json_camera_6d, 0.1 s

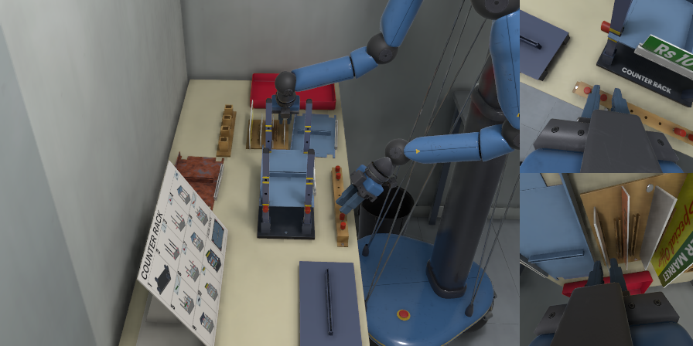R 90 -193 2109, 2 44 90, -100 -3 3, 16. L 244 94 1719, -63 68 37, -22 -62 76, 25. Base. Camera 1246, 0 -78 -63
{"right": {"position": [0.090, -0.193, 2.109], "rotation": [-0.040, 0.899, -0.437, -0.999, -0.028, 0.034], "gripper": 0.016}, "left": {"position": [0.244, 0.094, 1.719], "rotation": [-0.747, -0.393, -0.536, -0.218, -0.617, 0.756], "gripper": 0.025}, "base": [0.000, 0.000, 0.000]}

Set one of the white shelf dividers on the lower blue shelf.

{"right": {"position": [0.089, -0.184, 2.116], "rotation": [-0.039, 0.898, -0.437, -0.999, -0.028, 0.032], "gripper": 0.016}, "left": {"position": [0.244, 0.094, 1.719], "rotation": [-0.747, -0.393, -0.536, -0.218, -0.617, 0.756], "gripper": 0.025}, "base": [0.000, 0.000, 0.000]}
